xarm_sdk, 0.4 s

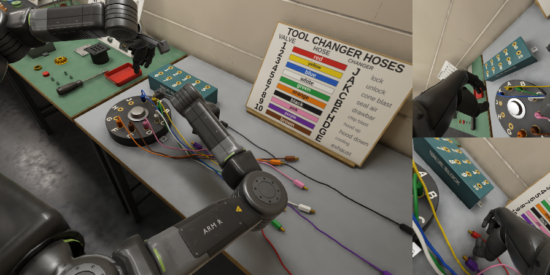R 590 -77 34, 0 0 -100, 100 4 0, 15, tips 17 26 107, 18 68 108, 6 43 74, -10 40 66, -22 39 60. L 562 116 223, -5 34 -94, -99 -14 0, 26, tips 15 -26 124, 24 -67 126, 7 -67 126, -10 -40 66, -22 -39 59. Base. Camera 53 -390 645, 60 33 -73, 49 -87 0
right.set_servo_cartesian([589.7, -77.5, 33.6, 179.9, -0.1, 92.5])
right.set_gripper_position(129)
right.move_thumb(17.2, 26.0, 106.8)
right.move_index(17.5, 67.7, 107.6)
right.move_middle(6.1, 43.4, 74.2)
right.move_ring(-9.8, 40.4, 66.3)
right.move_little(-21.6, 39.4, 59.9)
left.set_servo_cartesian([561.8, 115.9, 223.0, 180.0, 20.1, -81.9])
left.set_gripper_position(231)
left.move_thumb(15.2, -26.1, 124.4)
left.move_index(23.5, -67.2, 125.8)
left.move_middle(6.5, -67.2, 125.7)
left.move_ring(-9.7, -39.9, 66.1)
left.move_little(-21.5, -39.2, 59.2)
base.move(0.0, 0.0, 0.0)

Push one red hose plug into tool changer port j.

right.set_servo_cartesian([589.9, -77.9, 2.9, 180.0, -0.1, 93.0])
right.set_gripper_position(126)
right.move_thumb(17.2, 26.2, 106.7)
right.move_index(17.5, 67.9, 107.6)
right.move_middle(5.8, 43.5, 73.6)
right.move_ring(-9.8, 40.4, 65.5)
right.move_little(-21.5, 39.4, 60.0)
left.set_servo_cartesian([561.9, 115.7, 223.0, 179.9, 20.1, -82.0])
left.set_gripper_position(230)
left.move_thumb(15.0, -26.2, 124.4)
left.move_index(23.5, -67.9, 125.9)
left.move_middle(6.5, -67.1, 125.7)
left.move_ring(-9.7, -39.9, 65.6)
left.move_little(-21.4, -39.1, 59.2)
base.move(0.0, -0.1, 0.0)
